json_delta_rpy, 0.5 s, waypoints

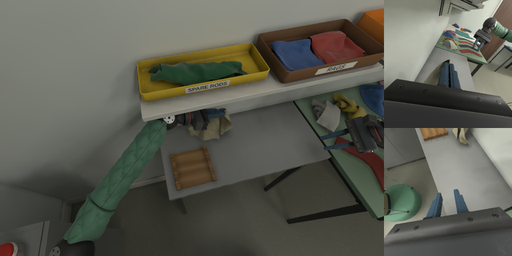R 608 -317 149, 23 64 -73, 97 -17 16, 29. L 795 31 195, 4 -97 -23, -99 -6 8, 2. Base. Camera 417 211 748, 52 -9 -85, -21 -98 -3

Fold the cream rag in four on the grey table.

{"right": {"position": {"x": 0.0, "y": 0.1, "z": 0.1}}, "left": {"position": {"x": -3.9, "y": -19.2, "z": 2.5}, "rotation": {"roll": -0.1, "pitch": -4.7, "yaw": -1.5}, "grip": 0.00}, "base": {"forward": -0.1, "left": 0.0, "turn_left": 0.0}}
